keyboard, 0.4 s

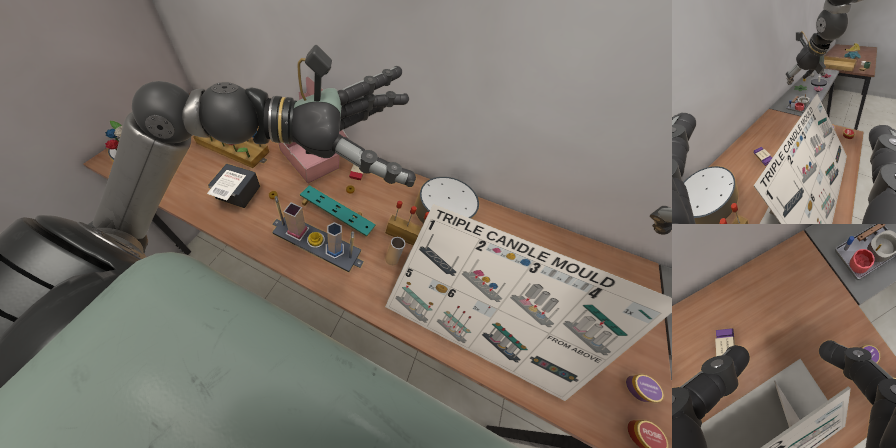R 594 400 228, 52 81 27, 52 -6 -85, 52, tips 0 -36 145, 23 103 129, 0 34 146, -23 103 129. L 88 244 313, 99 8 -7, -7 9 -99, 126, tips 0 76 145, 23 -101 130, 0 -74 147, -23 -101 130. Base. Head 29 56. Camera 1533, 0 83 56, 100 0 0

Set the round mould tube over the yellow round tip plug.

L> d14 f61 w10 k1 q4 j7 x18 thumb 0 -13 0 middle 0 13 0
